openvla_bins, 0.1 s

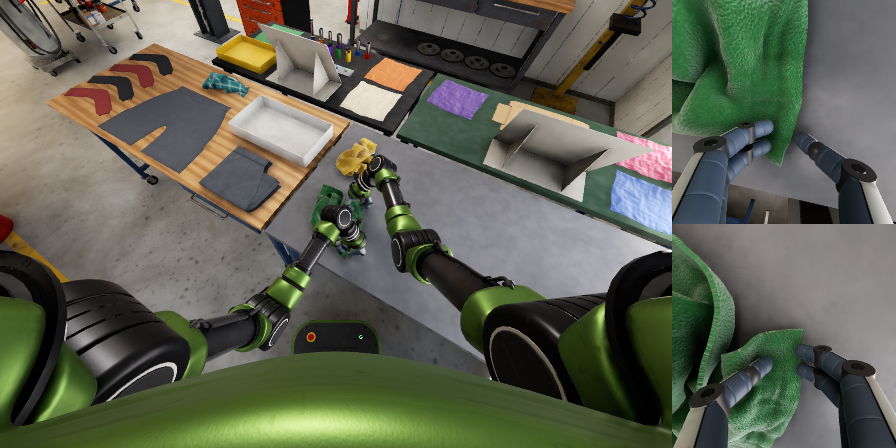R 90 -72 998, 0 47 88, 98 -19 10, 24, tips 0 -21 145, 12 20 146, -12 20 146. L 52 102 906, -6 43 90, 91 40 -13, 24, tips 0 20 146, 12 -20 146, -12 -21 146. Base. Head 0 62. Camera 1667, 0 -47 -88

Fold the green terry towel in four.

127 128 128 128 128 128 36 128 129 128 128 127 128 128 127 128 127 128 128 128 128 128 32 128 126 128 128 129 128 128 129 128 128 128 128 128 128
